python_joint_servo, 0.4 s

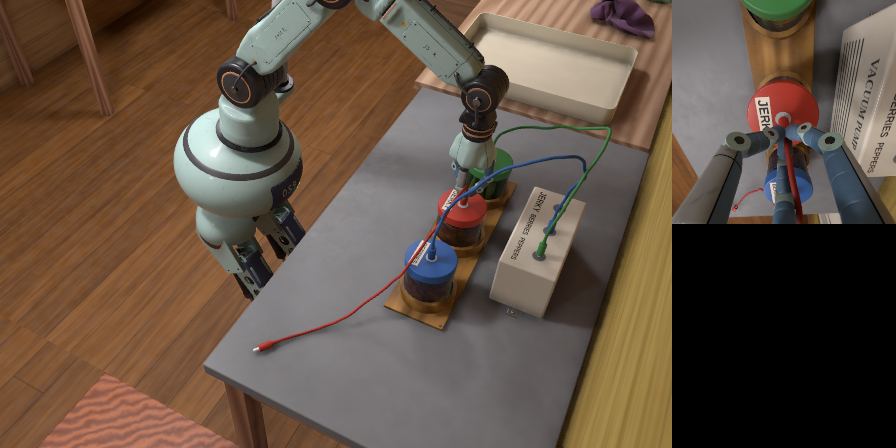R joints 0 25 89 -1 57 33, 524 -8 161, 0 -1 -100, 84 -55 1, 2, tips 0 -6 146, 8 6 146, -9 7 147. Torso joints 277. Base. Camera 775 -1044 1106, -34 61 -71, 88 48 0
arm.servo_j([0.008, 0.440, 1.560, -0.015, 1.001, 0.579])
arm.gripper.move(0.002)
arm.move_thumb(0.000, -0.006, 0.146)
arm.move_index(0.008, 0.006, 0.146)
arm.move_middle(-0.009, 0.007, 0.147)
torso.move(0.277)
base.move(0.000, 0.000, 0.000)

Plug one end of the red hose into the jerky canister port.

arm.servo_j([0.010, 0.471, 1.567, -0.013, 0.968, 0.576])
arm.gripper.move(0.029)
arm.move_thumb(0.000, 0.017, 0.130)
arm.move_index(-0.022, -0.013, 0.121)
arm.move_middle(0.022, -0.013, 0.120)
